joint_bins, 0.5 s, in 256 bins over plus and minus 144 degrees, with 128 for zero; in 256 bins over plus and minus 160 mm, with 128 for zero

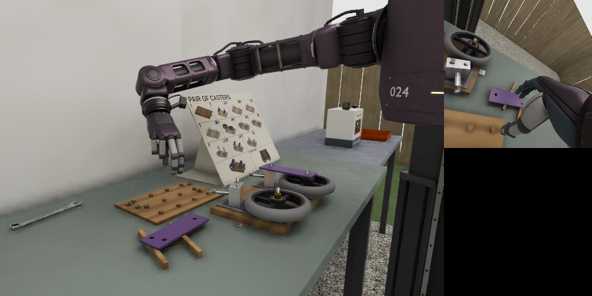R joints 74 71 -86 82 124 -75 -91, 434 -330 128, 1 0 -100, -5 100 0, 62, tips 13 2 105, 20 77 106, 5 77 105, -9 34 56, -18 33 50. Torso joints 706. Base. Camera 613 312 307, -42 -88 -21, -90 43 1

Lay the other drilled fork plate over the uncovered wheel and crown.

129 116 118 124 129 128 115 195 128 128 128 128 128 128 128 128 128 128 128 128 128 128 128 127 128 128 128
